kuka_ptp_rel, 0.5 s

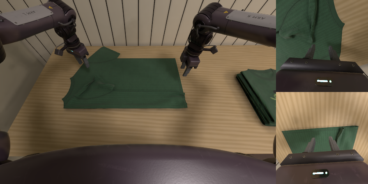R joints 105 37 -117 77 -75 15 39, 570 -260 112, 0 0 -100, -100 -1 0, 47. L joints 103 28 -125 53 -73 26 85, 626 316 111, 0 0 -100, 50 87 0, 46. Torso joints 706. Base. Head 0 58. Camera 126 -1 602, 53 0 -85, 0 -100 0

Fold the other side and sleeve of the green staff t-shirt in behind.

R: PTP_REL {A1 0.22, A2 0.48, A3 0.12, A4 0.81, A5 -0.06, A6 -0.26, A7 0.30}
L: PTP_REL {A1 0.36, A2 0.62, A3 0.28, A4 1.10, A5 -0.04, A6 -0.51, A7 0.38}
SET_base({forward 92.1, left 4.4, turn_left 0.17})
